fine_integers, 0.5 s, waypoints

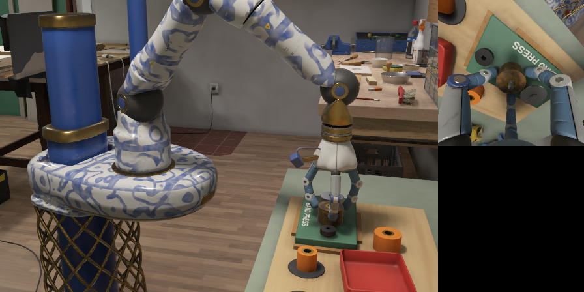R 541 20 70, 1 0 -100, -37 93 0, 57, tips 0 -36 146, 32 18 147, -31 18 146. Base. Camera 805 -898 502, -48 82 -31, 86 50 0
54098,1955,6992,-5922,30783,3,5666,0,-3641,14621,3161,1823,14653,-3118,1815,14638,0,0,0

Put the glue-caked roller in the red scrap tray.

54050,1923,6866,-5908,30770,3,3049,0,-936,13704,-117,-95,13124,74,-24,13107,15,-2,1
